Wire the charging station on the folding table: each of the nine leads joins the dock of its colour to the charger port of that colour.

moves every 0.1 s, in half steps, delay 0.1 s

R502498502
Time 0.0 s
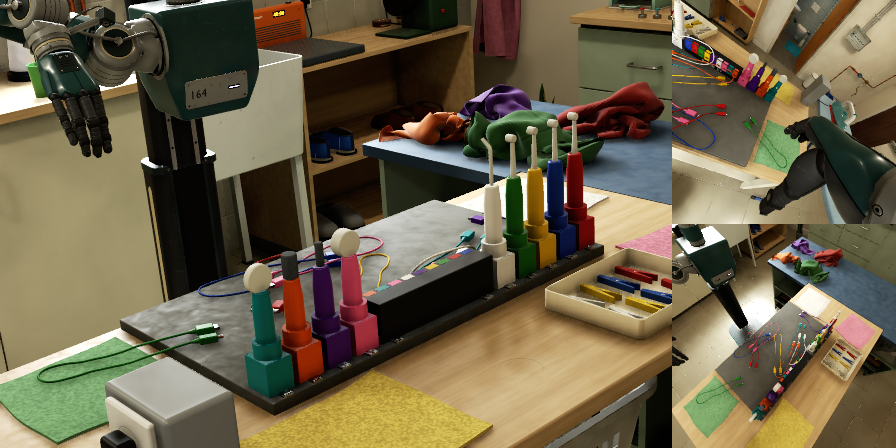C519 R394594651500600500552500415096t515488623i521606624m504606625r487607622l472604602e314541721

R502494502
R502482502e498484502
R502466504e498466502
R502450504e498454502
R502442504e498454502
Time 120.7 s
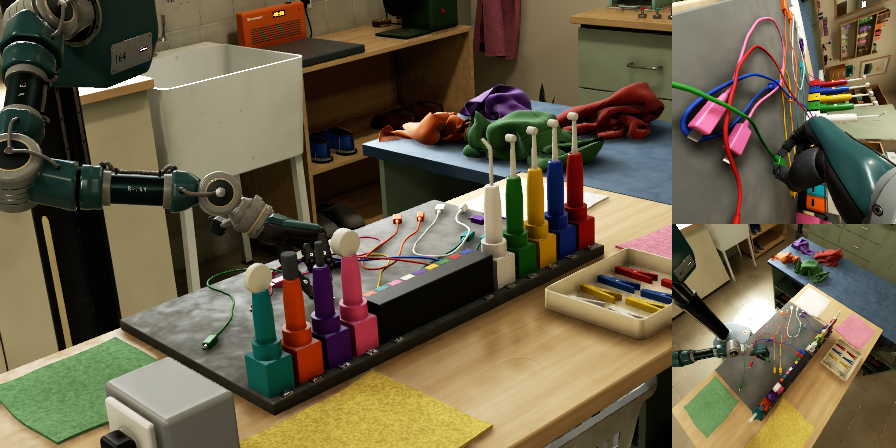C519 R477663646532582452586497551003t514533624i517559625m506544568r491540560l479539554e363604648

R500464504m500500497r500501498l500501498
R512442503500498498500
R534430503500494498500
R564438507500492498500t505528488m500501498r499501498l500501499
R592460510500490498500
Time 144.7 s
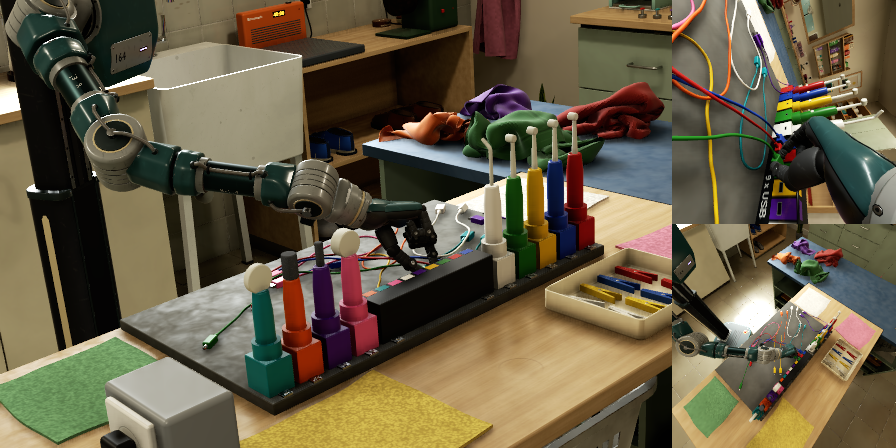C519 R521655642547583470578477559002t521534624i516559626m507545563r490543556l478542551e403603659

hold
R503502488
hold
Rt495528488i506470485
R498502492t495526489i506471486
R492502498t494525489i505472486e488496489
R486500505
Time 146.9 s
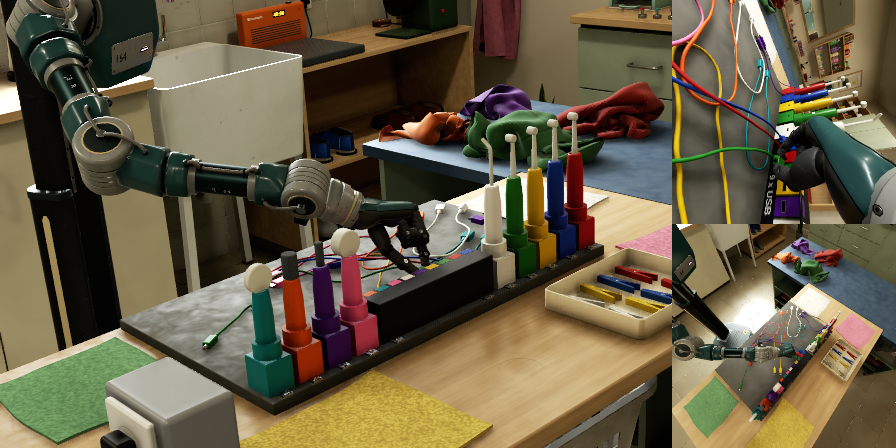C519 R518655644546582467579479558003t514533624i519559625m507545563r490543556l478542551e398602656

R495498516484506501500t505523491i501477490e498496496
R497498514486506501500e500498498
R497498512490506502500e500504502
Re500504504
Rt507522492
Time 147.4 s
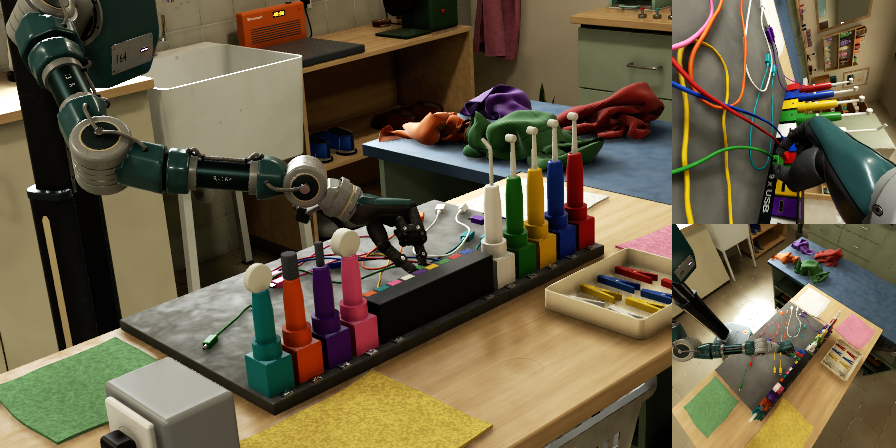C519 R517655646543579456582486556003t514534624i521559626m507545563r490543556l478542551e397602655

hold
hold
Rt507522492
R490498508
R475498513498500500500
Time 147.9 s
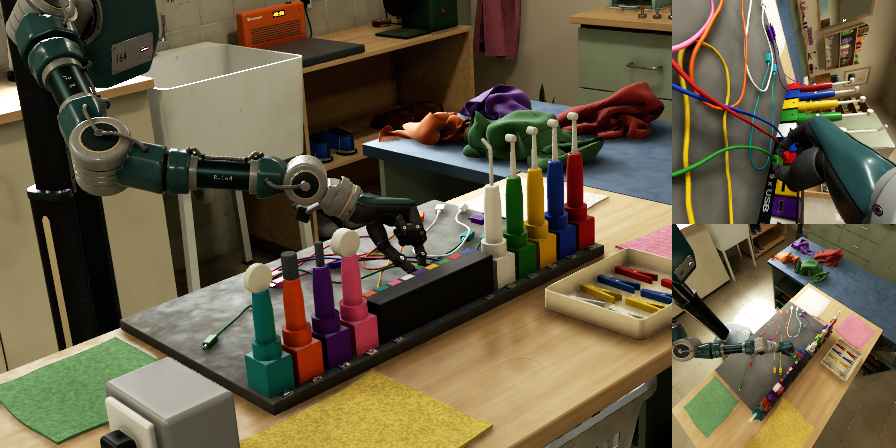C519 R517655646543579455582487555003t516533624i522559626m507545563r490543556l478542551e397602655

R456498510
R438498497496500504500
R425498483496500506500
R421498475496500506500
R421502473496500506500
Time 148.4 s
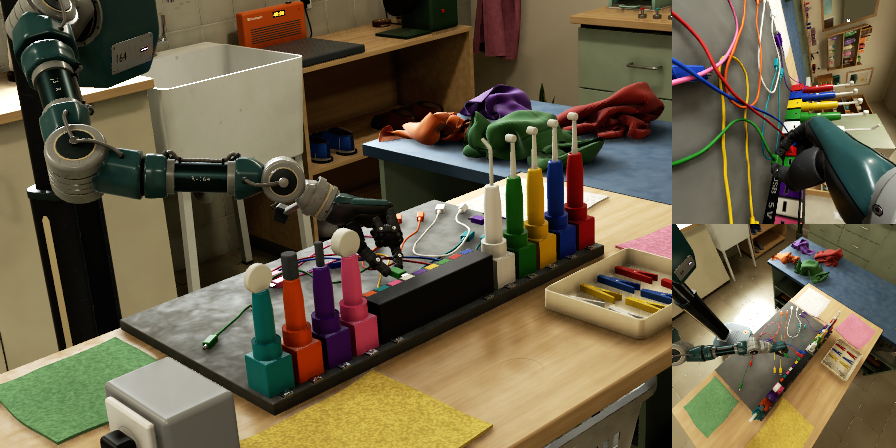C519 R505655645541578453582490556004t518533624i522559626m507545563r490543556l478542551e386603651

R421504475496500506500
R425512479496500506500t506522491i499477489
R429524485498500506500
R446534498i501478490
R466536506t499522492i504480492
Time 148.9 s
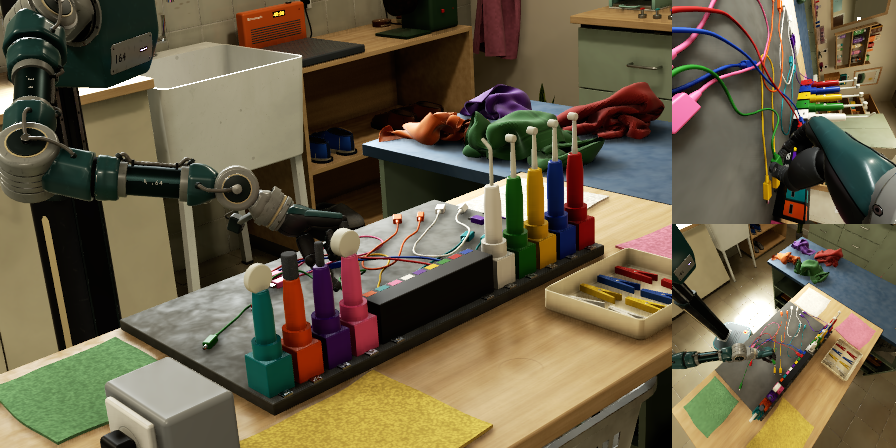C519 R486658639538579451583495556003t523533624i516558625m507545563r490543556l478542551e370599645

R485528511498500502500t495521493
R494514508498500502500
R496510504t496519493i502477490
hold
hold
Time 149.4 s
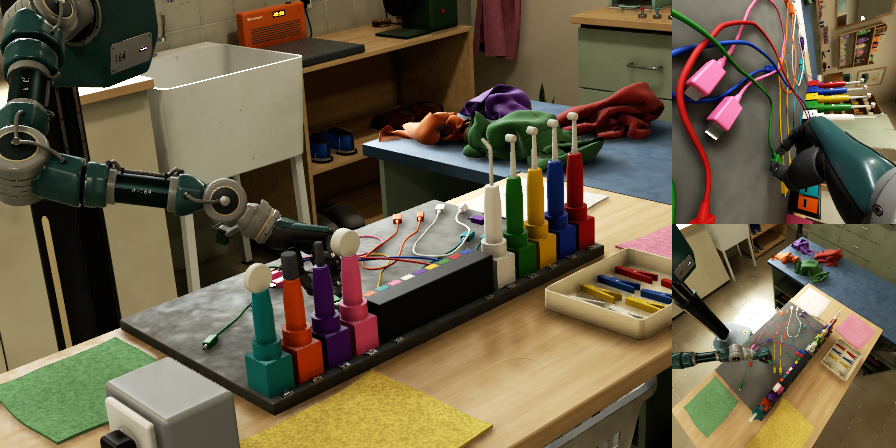C519 R481663640537579450583497556003t520534624i517560626m507545563r490543556l478542551e366601646

hold
Rt500510497i502488496
Rt501500500i499500500
Rt500499500i500501500
Rt500498500i500501500
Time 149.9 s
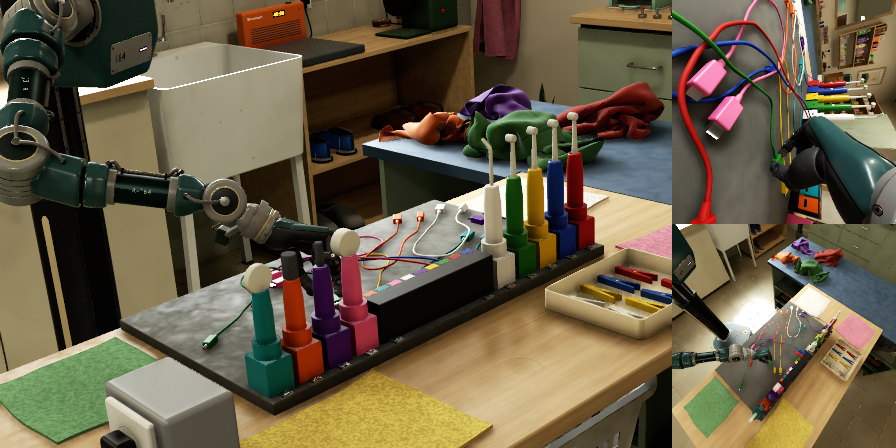C519 R481663640537579451583497556004t520534624i515562626m507545563r490543556l478542551e366601646

Rt500497500i500500499
Rt500496500i500501499
Rt498491501i499505499m500499504r500498503l500498503
Rt496489501i500505499r500497504
Rt495488502i500503500m500499508r500498507l501498506
